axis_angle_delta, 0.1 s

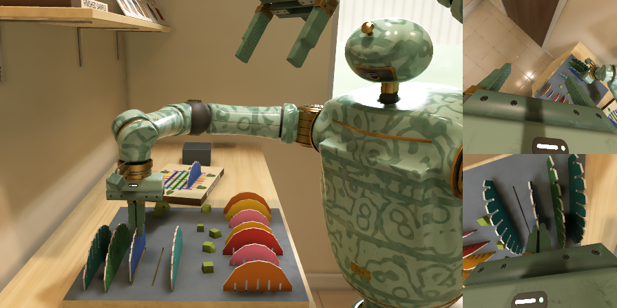R 607 -220 101, 1 0 -100, 86 -51 1, 2. L 522 107 473, 53 0 -85, 0 -100 0, 110. Base. Camera 876 589 490, -51 -82 -26, -85 52 2

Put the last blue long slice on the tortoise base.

right position: -1.2 -2.1 3.5; gripper: 0.0
left position: -0.1 0.0 0.0
base: 0.0 0.0 0.0
